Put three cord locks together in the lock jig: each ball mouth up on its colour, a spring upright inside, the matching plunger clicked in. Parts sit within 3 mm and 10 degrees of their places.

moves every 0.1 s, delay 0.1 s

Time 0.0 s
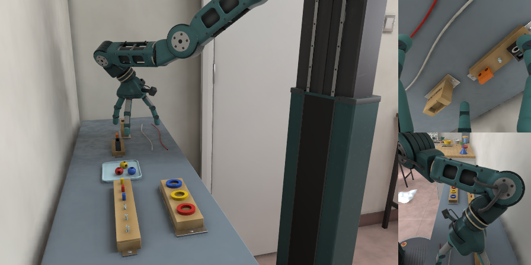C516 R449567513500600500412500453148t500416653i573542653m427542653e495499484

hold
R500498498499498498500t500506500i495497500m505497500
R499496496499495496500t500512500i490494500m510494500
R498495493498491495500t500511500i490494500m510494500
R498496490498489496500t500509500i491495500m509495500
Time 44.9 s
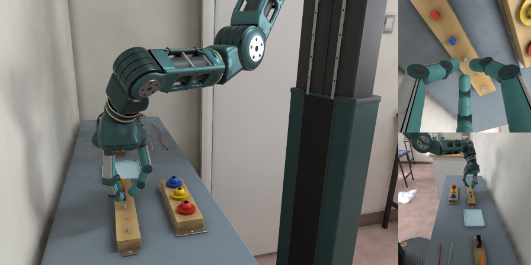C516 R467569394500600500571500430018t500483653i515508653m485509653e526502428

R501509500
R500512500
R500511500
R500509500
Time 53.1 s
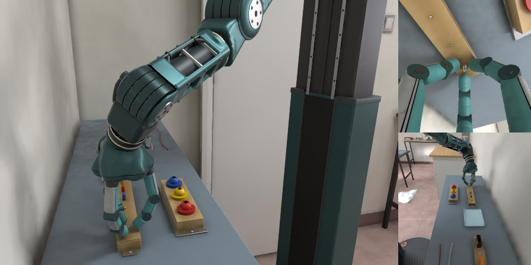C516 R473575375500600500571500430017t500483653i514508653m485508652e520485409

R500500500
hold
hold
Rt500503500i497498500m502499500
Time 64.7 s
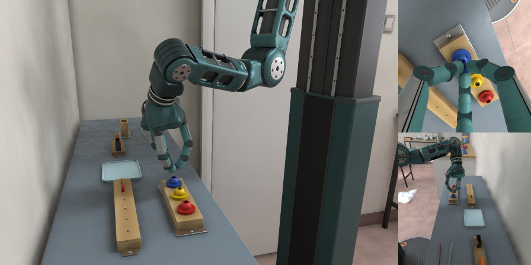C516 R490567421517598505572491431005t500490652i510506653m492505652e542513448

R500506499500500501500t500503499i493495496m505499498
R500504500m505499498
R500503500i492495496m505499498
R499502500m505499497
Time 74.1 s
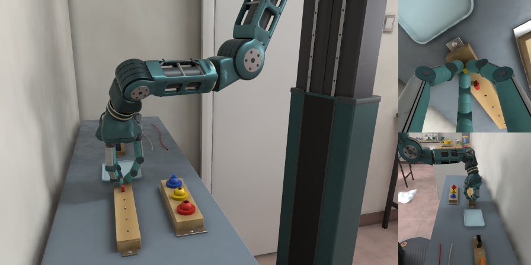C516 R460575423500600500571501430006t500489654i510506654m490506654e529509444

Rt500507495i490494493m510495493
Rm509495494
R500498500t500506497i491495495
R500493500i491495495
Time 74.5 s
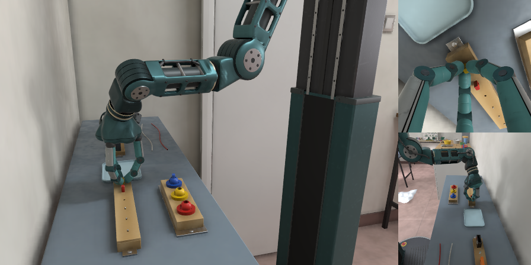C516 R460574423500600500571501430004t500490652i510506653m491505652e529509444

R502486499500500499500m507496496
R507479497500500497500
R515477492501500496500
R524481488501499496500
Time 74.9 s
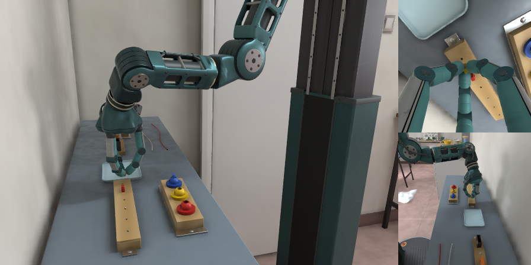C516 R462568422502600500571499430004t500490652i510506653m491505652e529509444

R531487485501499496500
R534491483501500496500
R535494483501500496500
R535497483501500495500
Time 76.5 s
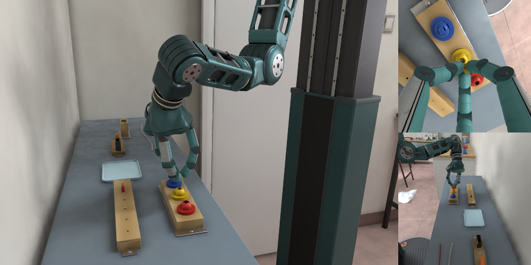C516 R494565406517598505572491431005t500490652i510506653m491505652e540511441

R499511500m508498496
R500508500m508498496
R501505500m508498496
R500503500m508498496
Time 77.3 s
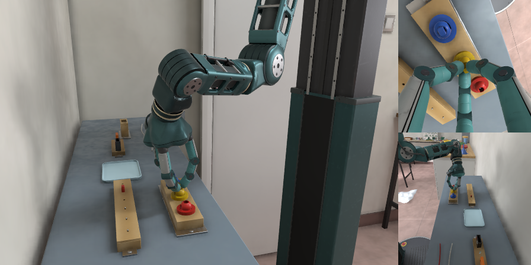C516 R493571406513599504572493431005t500490652i510506653m491505652e541512442

R503500501497500510500t501505498m508499497
R503500501498500508500t501505498i490494494m508499497
R502501500499500504500t501505498m508499496
Rt501505498m508499496
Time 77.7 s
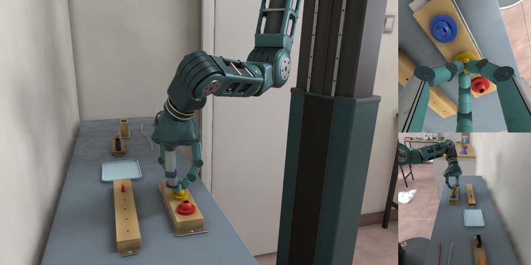C516 R494571406503600501572498431005t500490652i510506653m491505652e545513445

R499500500m508499496
Rm508499497
Rm508499497
Rm508499497
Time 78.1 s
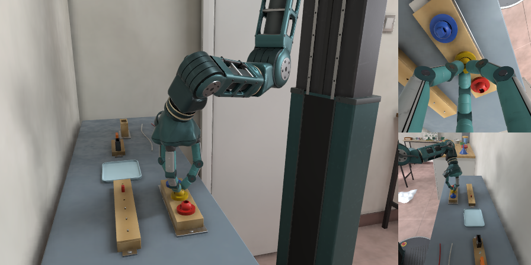C516 R494571406503600501572498431005t500490653i510506652m491505652e546514446

Rt501505497i490494494m508499496
Rt501505497m508499496
Rt501505497m508499496
Rt501505498m508499497
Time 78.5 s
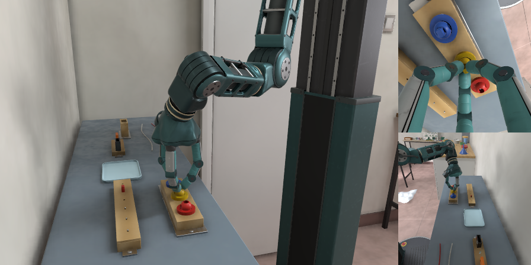C516 R494571406503600501572498431005t500490652i509505652m491505652e546514446

Rt501505498m508499497
Rt500503499i494496497m505499498
Rt500501499i499499499m501500499
Rt500499500i501500500m499500500
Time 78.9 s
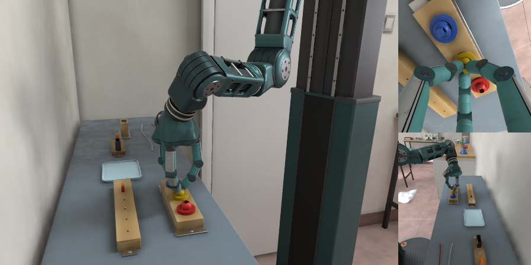C516 R494571406503600501572498431006t500489653i510506653m490506653e546514446

Rt500499500i501501500m499501500
Rt500498500i502501500m498501500
Rt500497500m498501500
Rt500496500i503502500m497502500
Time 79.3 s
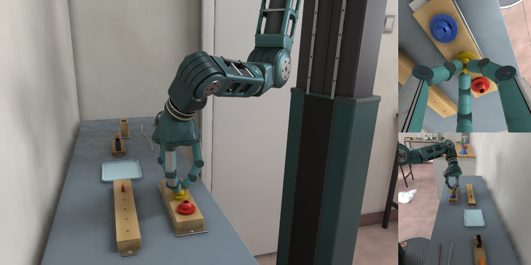C516 R494571406503600501572498431011t500487653i512507653m488507653e546514446

hold
Rt500498500m498501500
hold
R500499500
R500495500
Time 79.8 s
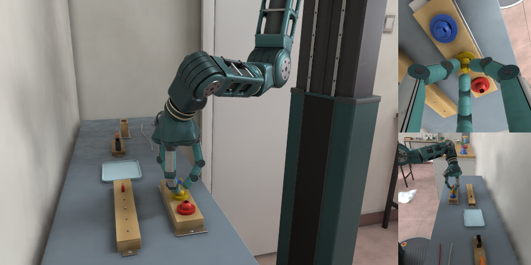C516 R494571406503600501572498431016t500484653i514508653m486508653e546514446

R501492499501500501500
R503491498504500505500
R504492496506500508500
R506493495507500509500
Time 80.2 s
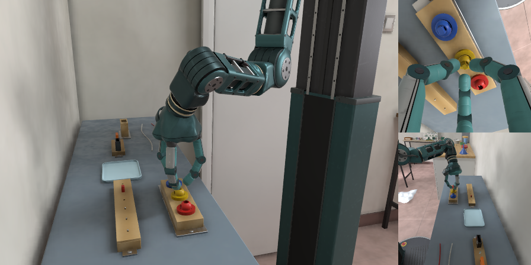C516 R494568406500600503572502431017t500483653i514508653m486508653e546514445

R507494494508501508500
R507494494508501508500
R507496494507500509500
R506499495507500509500
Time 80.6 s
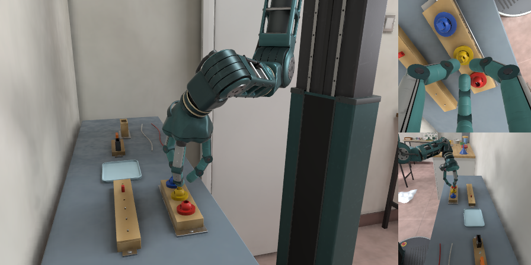C516 R496565404487598514570519431017t500483653i514508653m486508653e548513442

R505500496506500507500
R503500498504500504500
hold
hold
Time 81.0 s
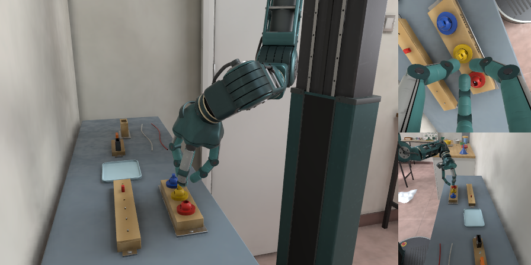C516 R498565402477595522568532434017t500483653i514508653m486508653e549512439

R499506500
R500512500
R500513500
R500510499
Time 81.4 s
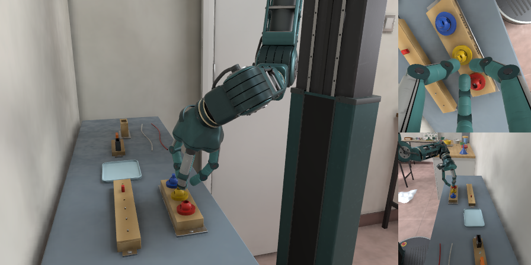C516 R498567403477595522568532434017t500483653i514508653m486508653e549512439

R500508499500501500500
R500508500
R500510501
R500511501
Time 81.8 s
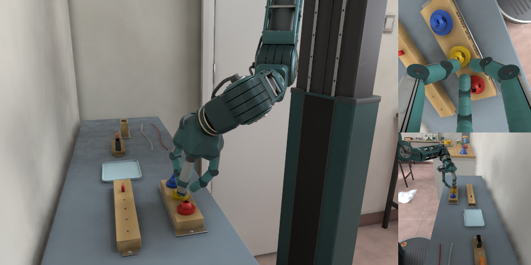C516 R498570402477595523567532433017t500483652i514508653m486508653e548512437

R501511501
hold
hold
hold
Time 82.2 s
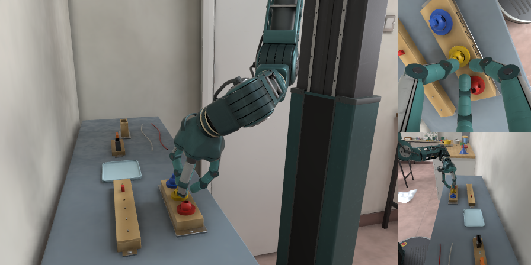C516 R498570402475594523566534433017t500482652i514508653m486508653e548512437

R500506502
R500502502
R499499502
R500495502
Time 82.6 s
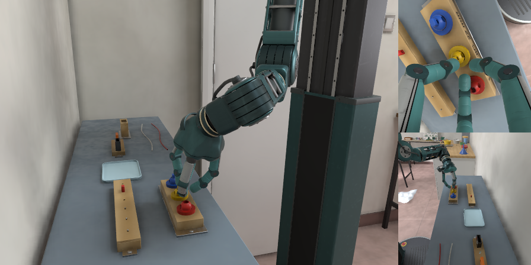C516 R498570402476594523567533433017t500483653i514508653m486508653e549512437

R499489502t500501500
R496485502499500499500
R486485505497500497500t500499500
R473487508495500495500t500499500
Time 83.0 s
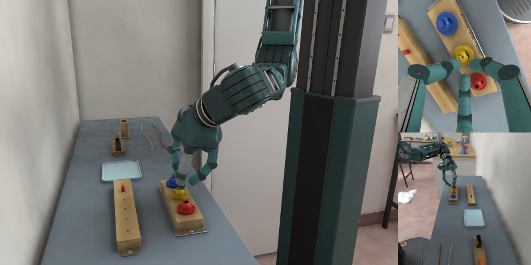C516 R497565403478595522568531433016t500484653i514508653m486508653e549512438

R462492511494500494500
R455497513494500494500
R453502515494500494500
R454504515494500494500
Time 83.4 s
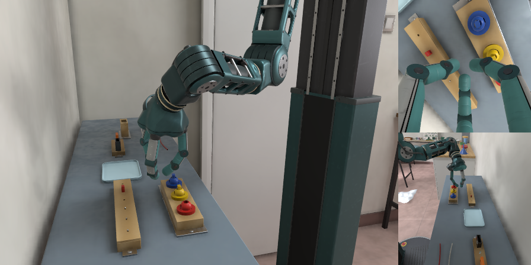C516 R481563407487598513570519431017t500483653i514508653m486508653e543512440

R460506513494500495500
R466508511494500495500
R476510508494500494500
R485510504494500495500
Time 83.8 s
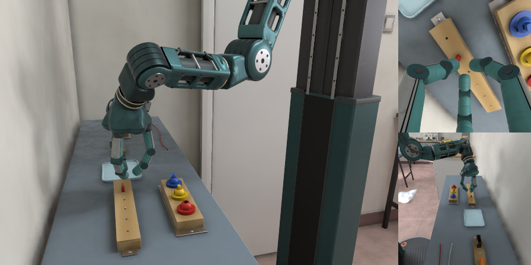C516 R465566413496600504571506430017t500483653i514508653m486508653e532509439

R493507502496500497500
hold
hold
hold
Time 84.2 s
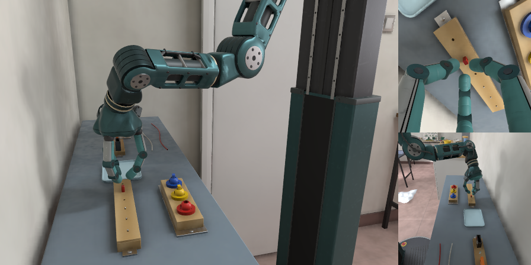C516 R462568413501600500571499430017t500483653i514508653m486508653e528507440

R501504499
R500509499
R500512500
R500511500
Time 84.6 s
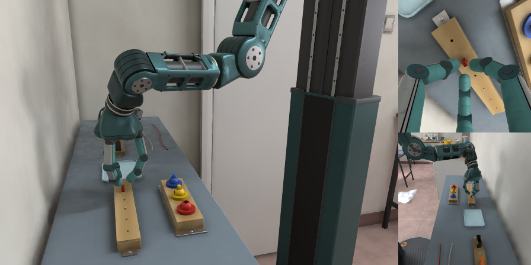C516 R462571413500600500571500430017t500483653i514508653m486508653e528507439

R500510500
R500508500
R500505500
hold
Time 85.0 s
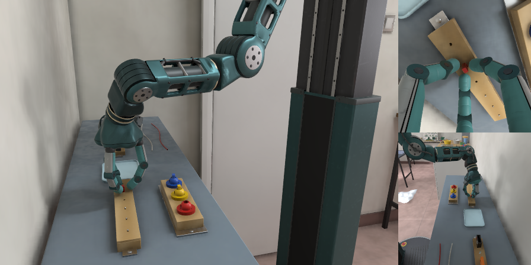C516 R462575413500600500571500430017t500483653i514508653m486508653e527507439

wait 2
Rt500505500i495497500m505497500
hold
Rt500505500i495497500m505497500
Rt500505500i495497500m505497500
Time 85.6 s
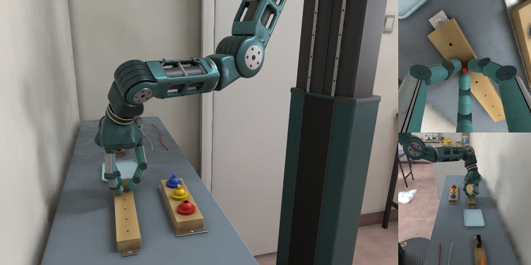C516 R462575413500600500571500430009t500487653i511506653m490506653e527507439

Rt500501499i498499499m502499499
Rt500504497i494496496m506497496
Rt500507496i490494494m509495494
hold
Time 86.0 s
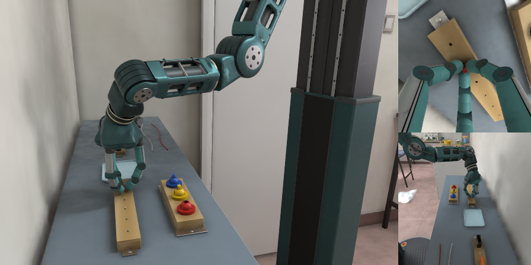C516 R462575413500600500571500430006t500489652i509505653m491505653e527507439

R500498500t500506497
R500493500i491495495
R503486498
R507479496501499498500t500505498
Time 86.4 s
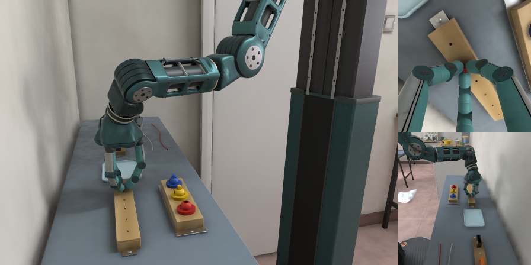C516 R462573413500600500571500430005t500489652i510506653m491505652e528507439

R515478490501499496500
R526480484501500496500
R534486480501500496500
R537491477501499496500
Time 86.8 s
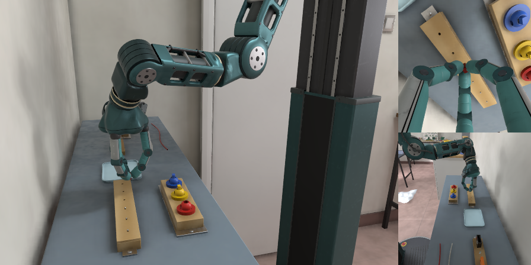C516 R469565409504600501571498430005t500489652i510506653m492505652e530508438

R538495477502499496500
R538497477502500496500
R536500478501500495500
R533501479500500495500
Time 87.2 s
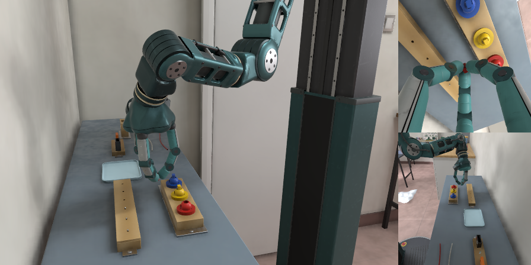C516 R487562398510599504572495430005t500489652i510506653m492505652e536508434

R527503483501499496500
R519504488501499496500
R510504493501500496500
hold
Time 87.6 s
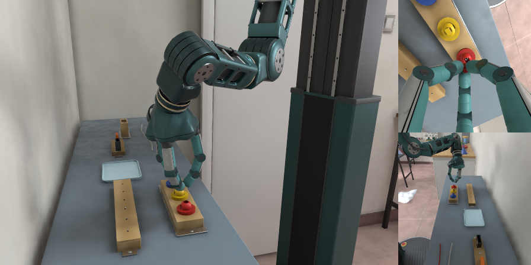C516 R497563392515599505572492431005t500489652i510506653m492505652e538508431

R501501500
Ri490494494m507497496
hold
R500504500
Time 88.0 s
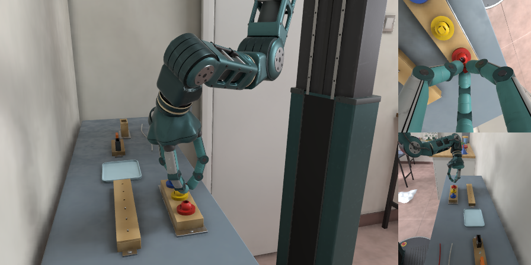C516 R498564392517598505572491431005t500489652i509505653m492505652e538508431

R500510500
R500513500
R499511500
R499508500
